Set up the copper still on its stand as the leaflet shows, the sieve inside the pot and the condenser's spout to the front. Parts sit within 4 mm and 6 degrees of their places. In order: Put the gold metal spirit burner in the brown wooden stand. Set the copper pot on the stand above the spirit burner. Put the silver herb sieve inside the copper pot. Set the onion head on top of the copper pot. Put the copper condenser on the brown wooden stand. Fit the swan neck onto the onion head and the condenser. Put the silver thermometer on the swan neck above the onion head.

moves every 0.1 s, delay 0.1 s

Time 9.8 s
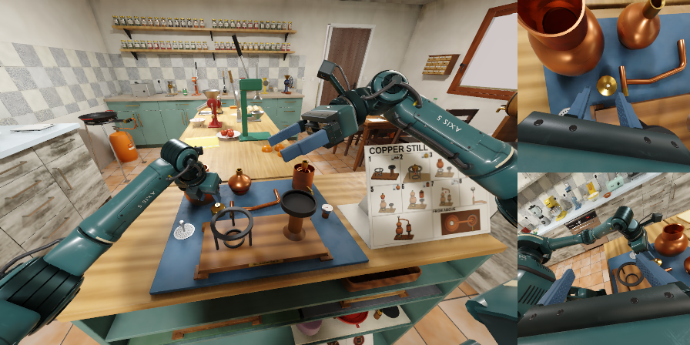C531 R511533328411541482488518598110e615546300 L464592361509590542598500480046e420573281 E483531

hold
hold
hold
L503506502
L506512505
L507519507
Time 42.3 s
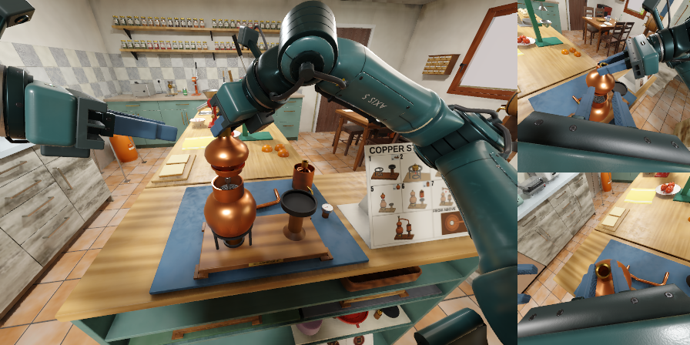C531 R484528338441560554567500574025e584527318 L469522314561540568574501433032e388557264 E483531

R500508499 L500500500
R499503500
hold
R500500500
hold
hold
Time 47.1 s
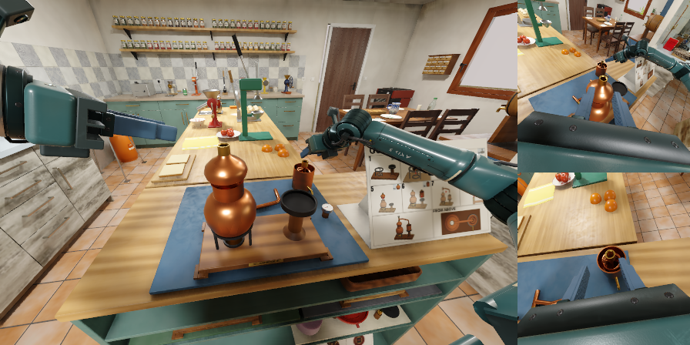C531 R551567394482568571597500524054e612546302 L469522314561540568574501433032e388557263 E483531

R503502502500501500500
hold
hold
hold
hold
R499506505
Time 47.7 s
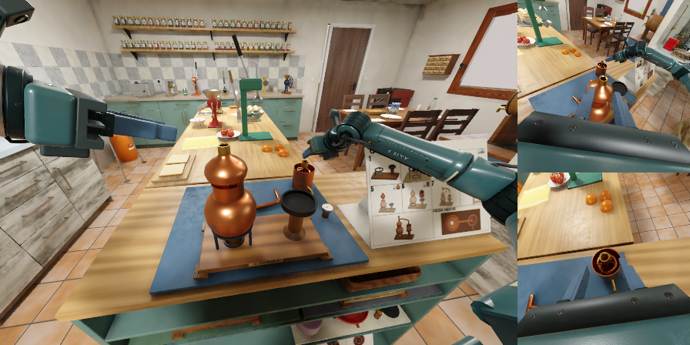C531 R553569396484568572598500522054e612547302 L469522314561540568574501433032e388557263 E483531

R498512509
R496518514
R496520517e490504509
R496521517e490503509
R496519515500500500500
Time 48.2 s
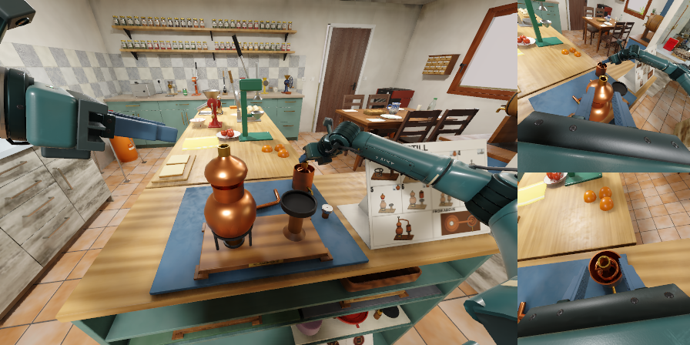C531 R552578402484568572598500522054e609549305 L469522314561540568574501433032e388558263 E483531

R497515513
R498510510
R499506505
R499503502
hold
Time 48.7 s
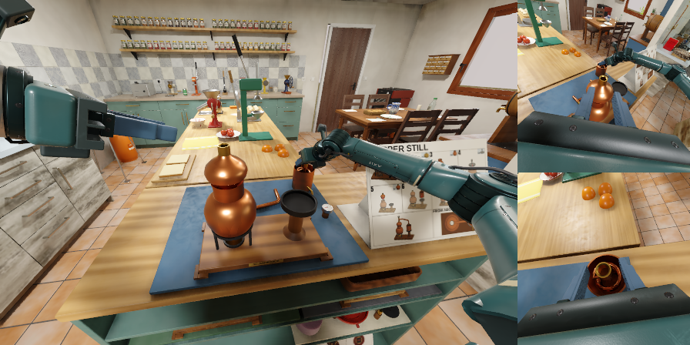C531 R550583408484568572598500522054e605551309 L469522314561540568574501433032e388557263 E483531

hold
hold
R500500500500500500460
R500500500500500500460
R500500500500500500460
R500500500500500500460
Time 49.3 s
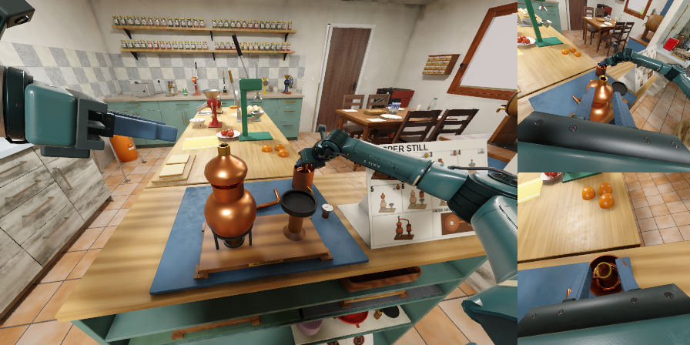C531 R550584408484568572598499522038e605551309 L469522314561540568574501433032e388557263 E483531

R500500500500500500466
R500500500
hold
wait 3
R500493500
R500485499
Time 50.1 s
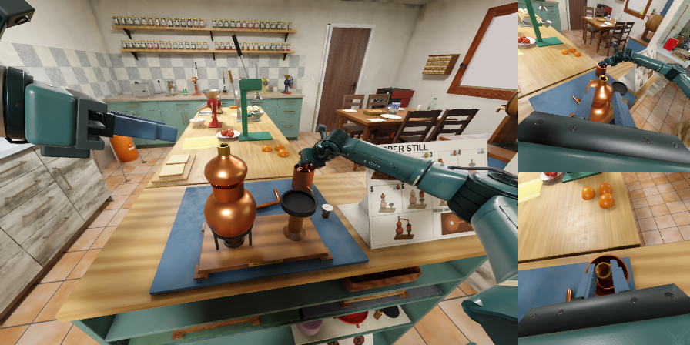C531 R550583408484568572598500522025e605551309 L469522314561540568574501433032e388557263 E483531

R499472496500501500500
R497464490500502500500
R494459481501503500500
R492459473501503500500
R490462467501502500500
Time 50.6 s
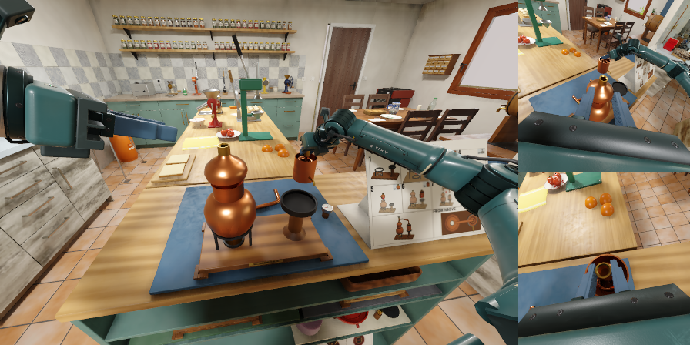C531 R548567401487568572598499519025e606546308 L469522314561540568574501433032e388557263 E483531

R488466463500502500500
R488470460500502500500
R487473459500502500500e505487495
R486476457500502500500
R486479455500502500500
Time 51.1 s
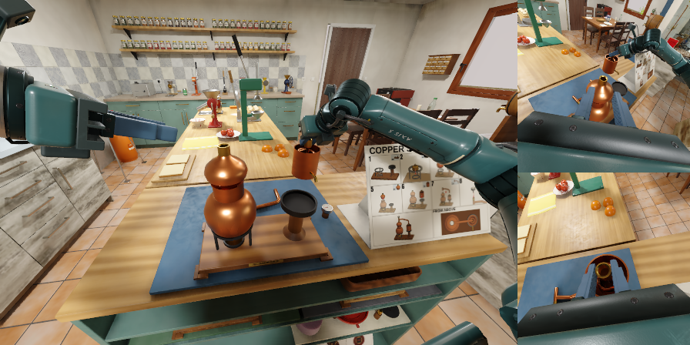C531 R542550380489568573599499515025e609540306 L469522314561540568574500433032e388557263 E483531

R486482454500502500500
R486485454500502500500
R485488453500502500500
R485493453500503500500
R488499458500505500500
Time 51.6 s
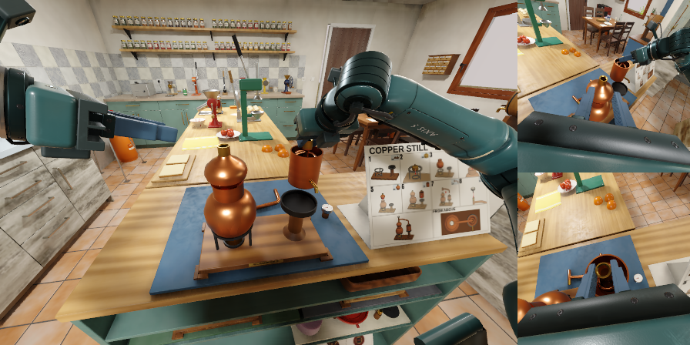C531 R534542355492568573599499511025e607535306 L469522314561540568574501433032e388557263 E483531

R490505466500506500500e488490508
R494508481500504501500
R498509493
R500506499
R500503500
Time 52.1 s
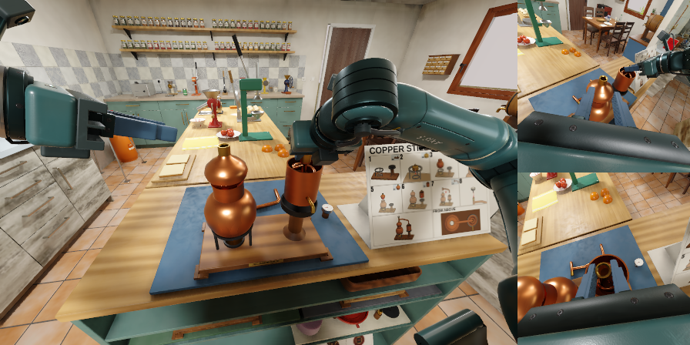C531 R531545343497568574600500505025e603532309 L469522314561540568574501433032e388557263 E483531

hold
hold
hold
R499502499500501499500
R498505498
R498508499
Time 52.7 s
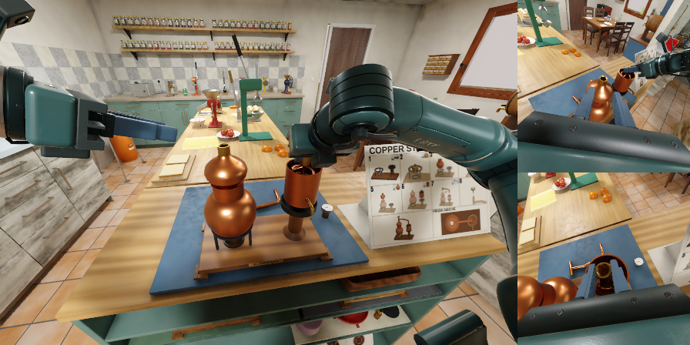C531 R530546343498568573600499504025e603532309 L469522314561540568574501433032e388557263 E483531

R500509499
R500508499
R500506500
R500504500
hold
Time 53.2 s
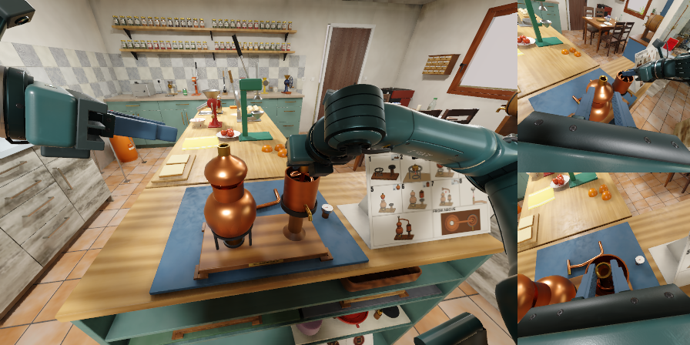C531 R530550343498568574600499504025e603534309 L469522314561540568574501433032e388557263 E483531

hold
hold
R500502500499500499517
hold
hold
hold
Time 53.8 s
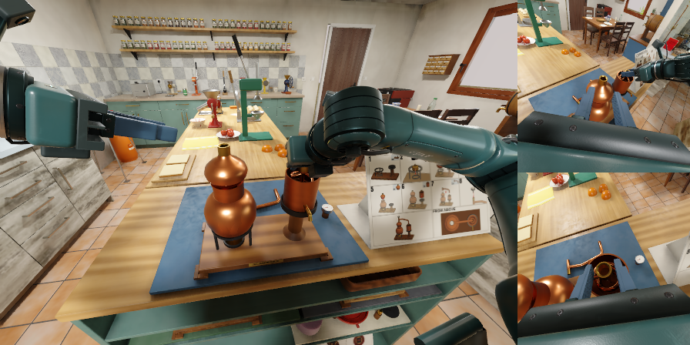C531 R530551343498568573600499504042e603535309 L469522314561540568574501433032e388557263 E483531

hold
hold
R500494496
R500488493500499500500
R499485492500496500500
R498485493500493500500
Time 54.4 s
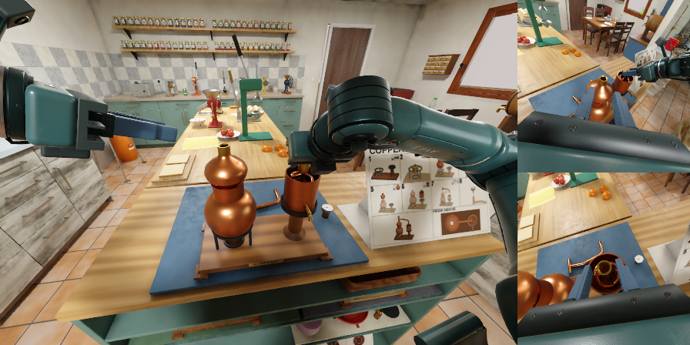C531 R530548341497568573600499505042e603533309 L469522314561540568574501433032e388557263 E483531

R498487498500488500500
R497491505499484499500
R496495511499483499500
R495497514499482499500
R495498517498482499500
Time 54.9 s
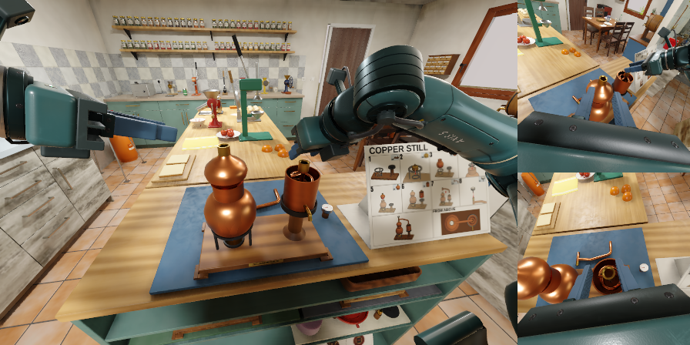C531 R528542343479569569595498531042e608534305 L469522314561540568574501433032e388557263 E483531

R495500520498482499500
R494503521498482500500
R494505522498482500500
R494507522498482499500
R494509522498482499500e497504503
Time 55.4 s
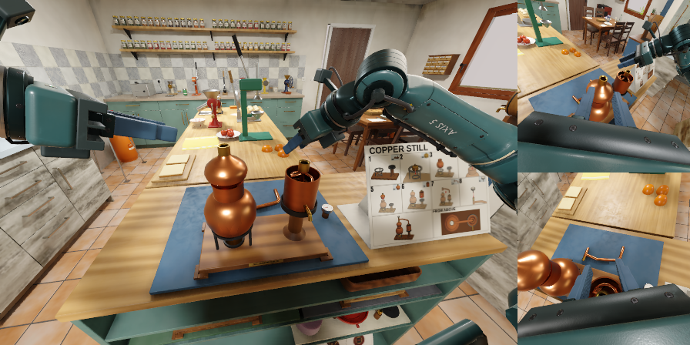C531 R525544354458572555579499561042e611539303 L469522314561540568574501433032e388557263 E483531

R493512522499482500500e496505504
R493514522499482500500e494506506
R493517520498482500500
R492519519498482500500
R492521518499482500500
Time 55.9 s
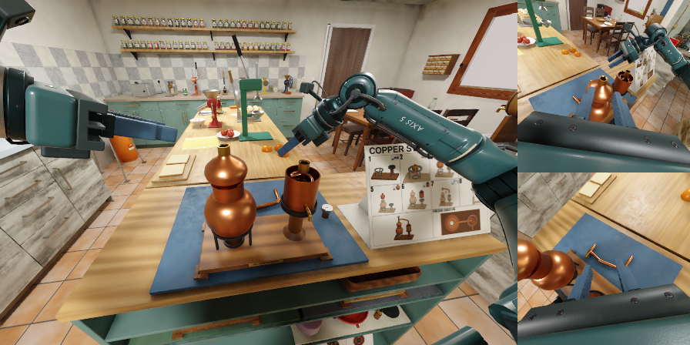C531 R521551366443574535553501585042e608542306 L469522314561540568574501433032e388557263 E483531

R492523516500482500500
R492525514500483501500
R492526512500483501500
R492528510500482501500
R491530507500482502500
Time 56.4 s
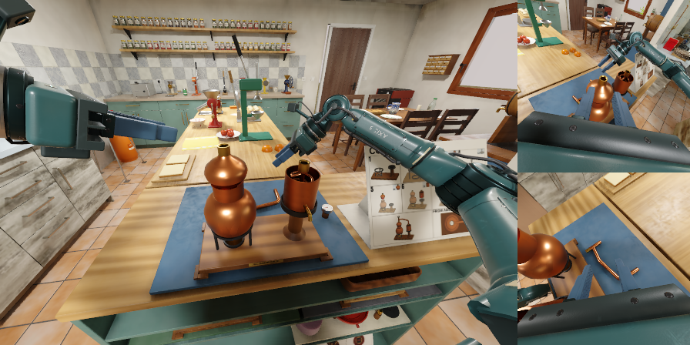C531 R517565374434574513522502598042e601548312 L469522314561540568574501433032e388557263 E483531

R492532505501482502500
R493533503501482502500
R494535501501482502500
R494536499501483503500
R496535497501483502500
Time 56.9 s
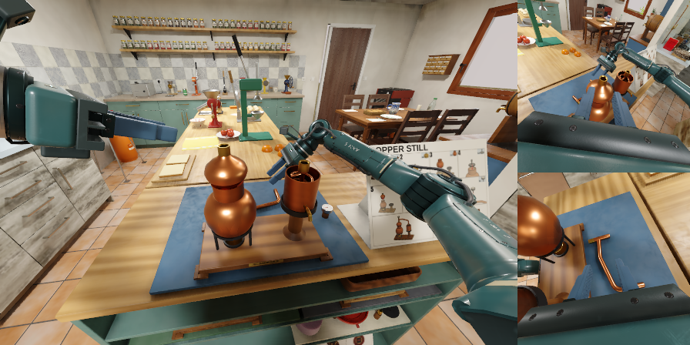C531 R513583376430571490487502599042e590556317 L469522314561540568574501433032e388557263 E483531

R497533496501484501500
R498525497501488501500
R499516498500493500500
R500507499500497500500
R500503499500499500500
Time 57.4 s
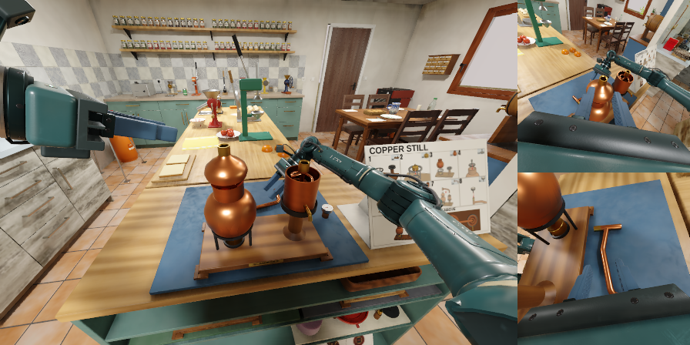C531 R511597374433570475466501594042e581562320 L469522314561540568574501433032e388557263 E483531

hold
hold
hold
R499506499501499500500
R497514499
R495521498
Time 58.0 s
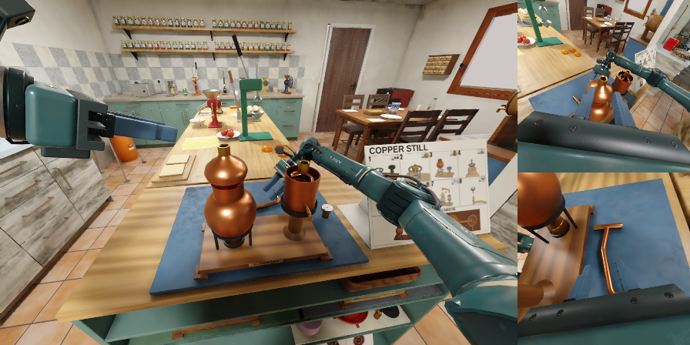C531 R511598374433570475465500594042e581563320 L469522314561540568574501433032e388557263 E483531

R495523498501499500500
R496521498
R497515499500500500500
R498509499
hold
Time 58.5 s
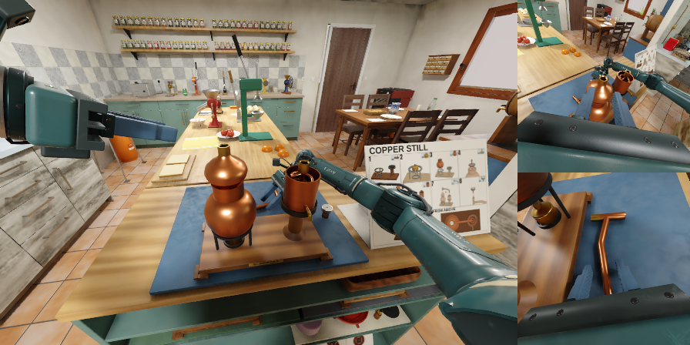C531 R509609373433570474464500593042e578567319 L469522314561540568574501433032e388557263 E483531

R500501500
hold
hold
R500501500500500500460
R500501500500500500460
R500501500500500500460
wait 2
R500501500500500500460
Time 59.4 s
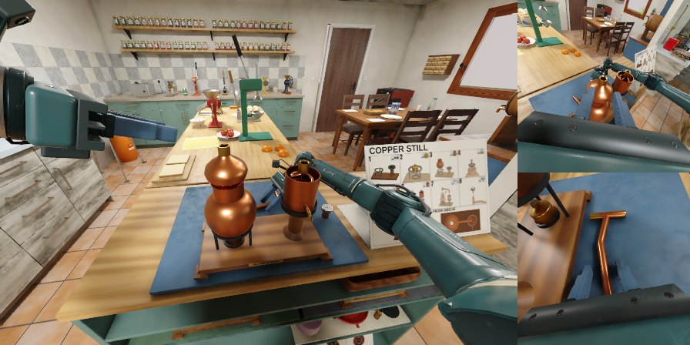C531 R509610373433570474464500593040e578568319 L469522314561540568574501433032e388557263 E483531

hold
hold
hold
hold
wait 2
R500494501
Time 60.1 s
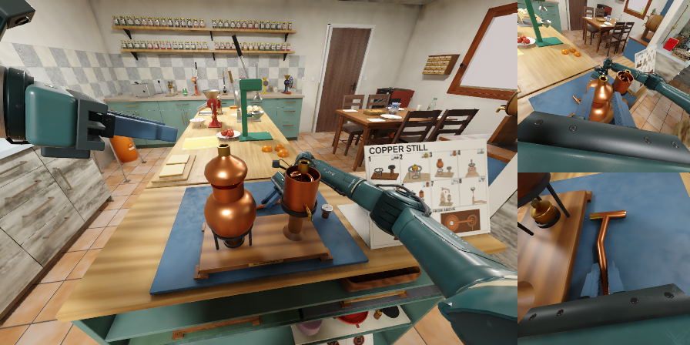C531 R509610372433570474464500593014e578568319 L469522314561540568574501433032e388557263 E483531

R500485501
R500473499496500499500
R500465496491500498500
R499459493486501498500
R498456490483502498500
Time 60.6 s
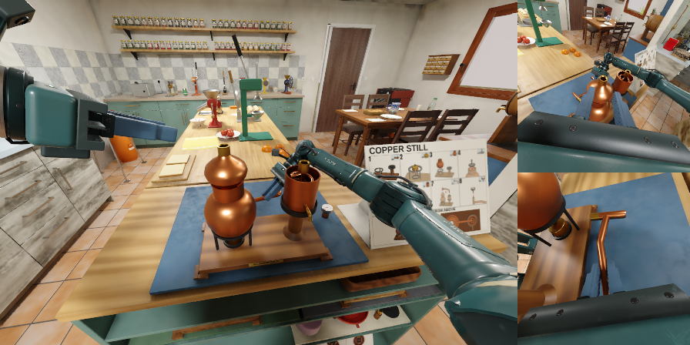C531 R509597371435568468464509593014e577563320 L469522314561540568574501433032e388557263 E483531

R497455488482503499500
R497455486482504500500
R498455484482505501500
R498455484482505502500
R499455483482504503500
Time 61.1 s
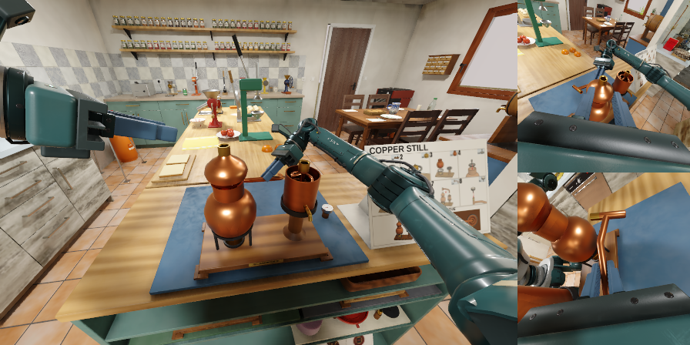C531 R508573364432555452471540587014e575555322 L469522314561540568574501433032e388557263 E483531

R499456482481504503500
R499456482481504502500
R501456482482503502500e510493498
R502457481482502502500e511494497
R504459481481501501500e509495498
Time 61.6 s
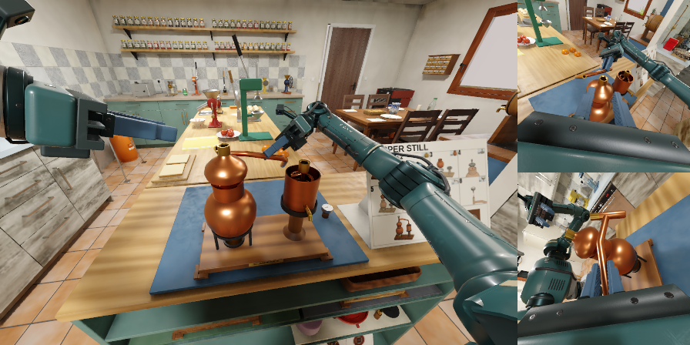C531 R507548354426533442475567570014e580552322 L469522314561540568574501433032e388557263 E483531

R505462482481498500500
R506465483481497500500
R506468484482495499500
R508472486482494498500
R507477487483493497500
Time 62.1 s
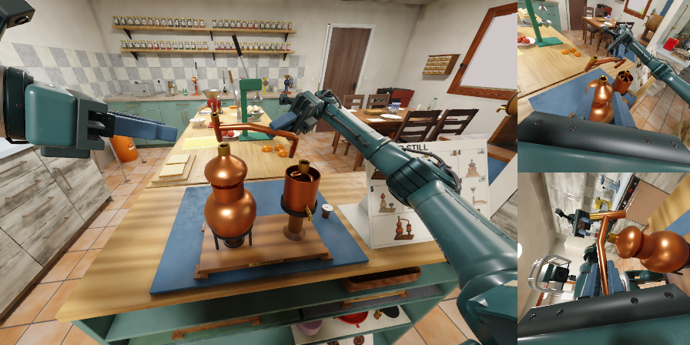C531 R510529344430511430473587541014e582550321 L469522314561540568574501433032e388557263 E483531

R507481488483493497500
R507484490483493497500
R507488492483493497500
R506493494485493497500
R504498496487495497500
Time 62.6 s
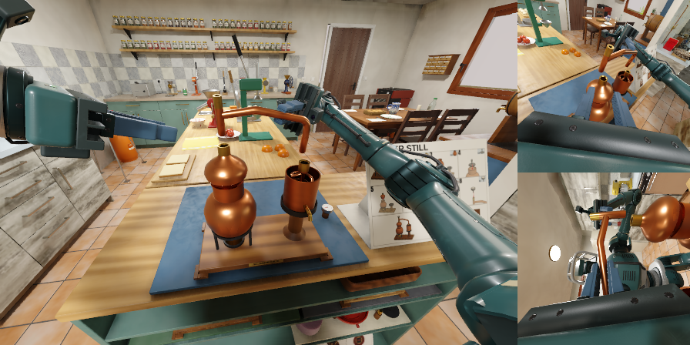C531 R514520339440491421475597508014e582551321 L469522314561540568574501433032e388557263 E483531

R502503498491498498500
R501506499
R500506500499500501500
hold
R499501500
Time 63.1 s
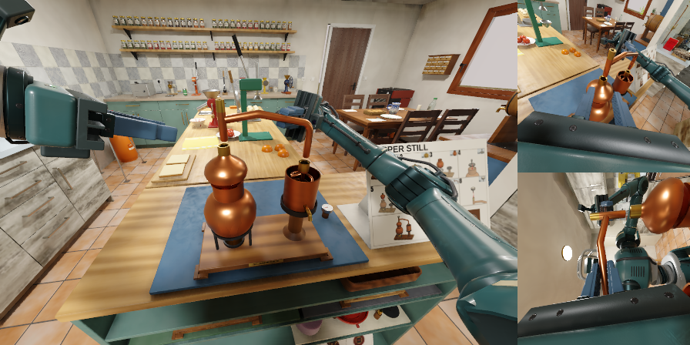C531 R515522338442484420477597497014e583554320 L469522314561540568574501433032e388557263 E483531

hold
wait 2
R500501499499501500500
R499503499
R499506499499501501500
R499508499
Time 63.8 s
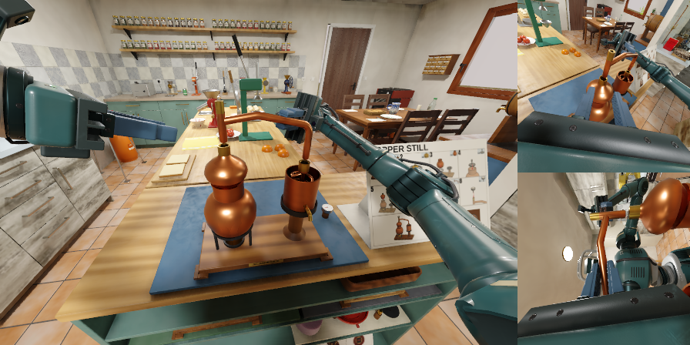C531 R515523338441483421477597496014e584555320 L469522314561540568574501433032e388557263 E483531

R500509500
R501509500
R500509500
R500508500
R500506500
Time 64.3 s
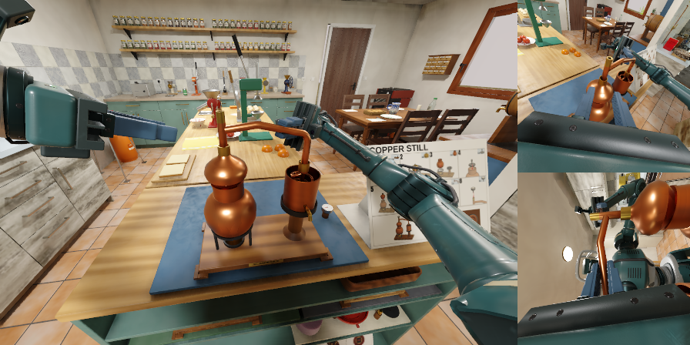C531 R515527338441482421476597496014e585558319 L469522314561540568574501433032e388557263 E483531

R500504500
R500503500
hold
hold
R500502500500500500520
hold
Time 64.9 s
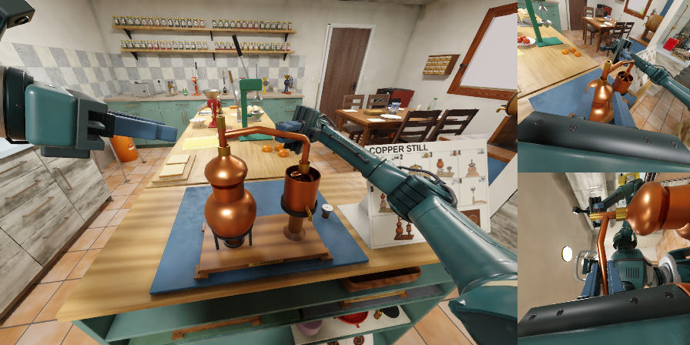C531 R515529338441482421477597496014e585559319 L469522314561540568574501433032e388557263 E483531

hold
hold
hold
hold
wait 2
R504501506500500500528
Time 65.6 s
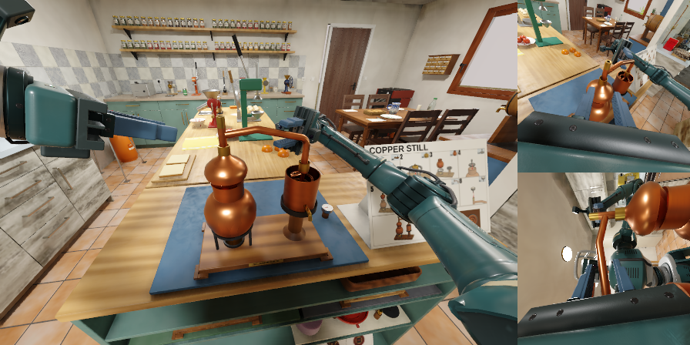C531 R515530338441482421476597496034e585559319 L469522314561540568574501433032e388557263 E483531

R508503512
R508504513502503498500
R506504511505506495500
R505504509508509492500
R504506509509511490500
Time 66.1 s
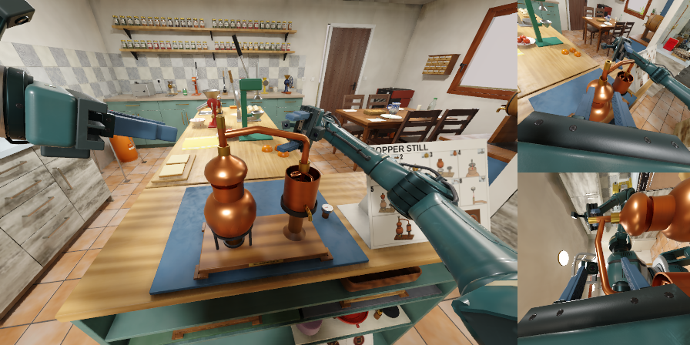C531 R518532343436489424481598502062e585557319 L469522314561540568574501433032e388557263 E483531

R504506510510511489500
R504507511510511489500
R504508511510511489500
R506509511510511489500
R507509511509511489500
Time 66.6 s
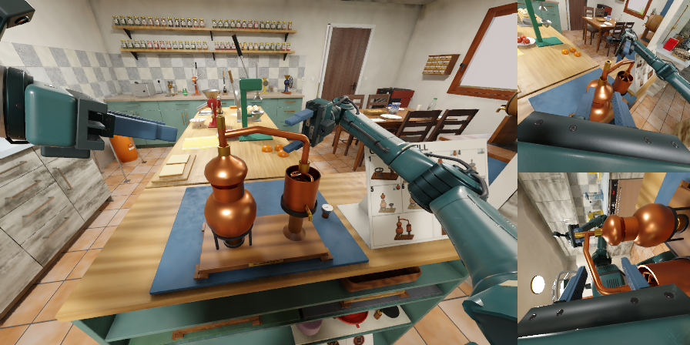C531 R520535349422517440504597522062e592551317 L469522314561540568574501433032e388557263 E483531

R508511511509511488500e514489493
R508513511509511488500e515488492
R509513511509511489500
R511515510509511489500
R511516510509511488500
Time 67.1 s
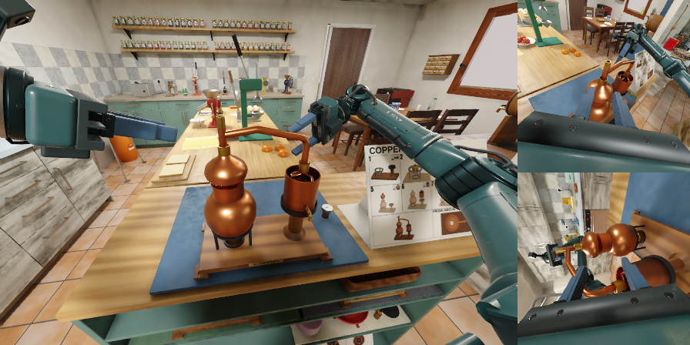C531 R525542355418543462531589534062e600545313 L469522314561540568574501433032e388557263 E483531

R512517509509511489500
R512518508509511489500
R513520508509512489500
R514520507509512489500
R514521506509512490500
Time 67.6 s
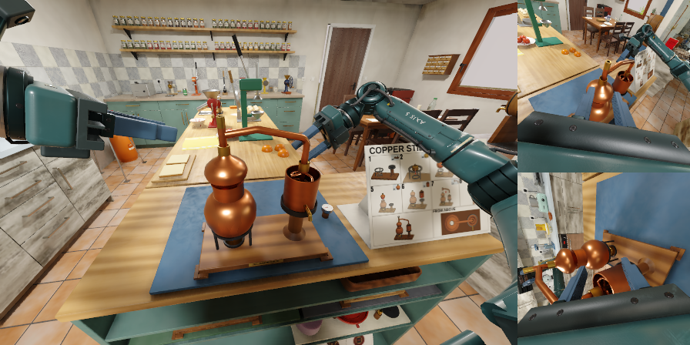C531 R532552360424564489556573538062e608544306 L469522314561540568574501433032e388557263 E483531

R514521505510511490500
R515523505510511490500
R516523504509512490500
R516523503509512490500
R516523502510512491500
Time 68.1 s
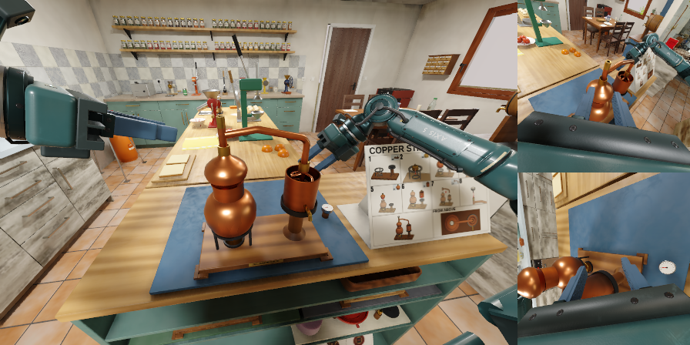C531 R540564363439577517577553534062e617544297 L469522314561540568574501433032e388557263 E483531

R517524501511511491500
R517524500511511490500
R516524499511511490500
R516523498511511491500
R516523497511510491500
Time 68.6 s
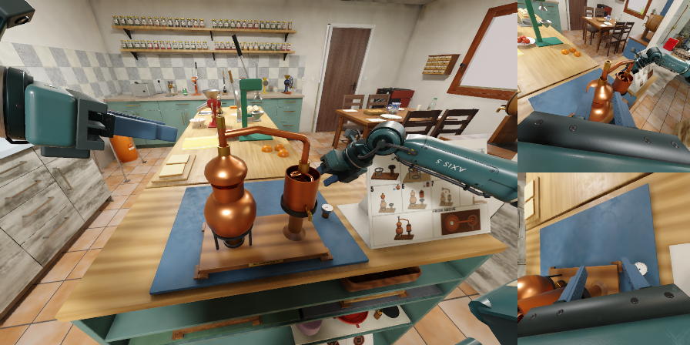C531 R550578363460580545592531525062e624545287 L469522314561540568574501433032e388557263 E483531

R515522496511510491500
R514521495511511491500
R514520494511511490500
R512518493510510490500
R510515493510510491500
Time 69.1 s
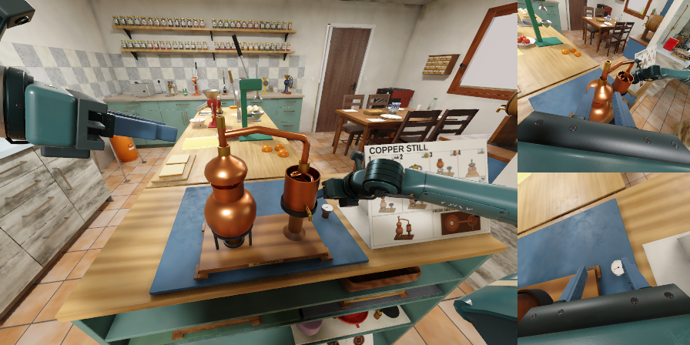C531 R558590360486573566599510510062e627546281 L469522314561540568574501433032e388557263 E483531

R506510495507508494500
R503505497504505496500
R502502499
R501501500501501499500
hold
